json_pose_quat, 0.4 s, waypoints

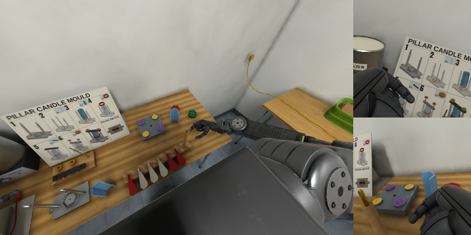R 330 -248 130, 0 81 -59, 100 0 0, 22, tips 13 15 104, 12 64 105, 5 37 63, -8 34 56, -18 33 51. L 382 388 252, 40 -71 -58, -87 -50 1, 30, tips 13 -10 105, 13 -69 106, 6 -37 62, -8 -34 56, -18 -33 50. Base. Head -27 54. Camera 116 -34 655, 53 -27 -80, -46 -89 0
{"right": {"position": [0.330, -0.248, 0.130], "rotation": [0.322, -0.628, -0.631, -0.322], "gripper": 0.022, "thumb": [0.013, 0.015, 0.104], "index": [0.012, 0.064, 0.105], "middle": [0.005, 0.037, 0.063], "ring": [-0.008, 0.034, 0.056], "little": [-0.018, 0.033, 0.051]}, "left": {"position": [0.382, 0.388, 0.252], "rotation": [0.233, 0.768, -0.444, 0.397], "gripper": 0.030, "thumb": [0.013, -0.010, 0.105], "index": [0.013, -0.069, 0.106], "middle": [0.006, -0.037, 0.062], "ring": [-0.008, -0.034, 0.056], "little": [-0.018, -0.033, 0.050]}, "base": [0.000, 0.000, 0.000], "head": [-0.480, 0.935]}

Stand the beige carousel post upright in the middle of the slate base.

{"right": {"position": [0.333, -0.215, 0.108], "gripper": 0.023, "index": [0.012, 0.063, 0.105], "little": [-0.018, 0.034, 0.050]}, "left": {"index": [0.012, -0.069, 0.106], "middle": [0.006, -0.037, 0.061], "ring": [-0.009, -0.034, 0.055]}}
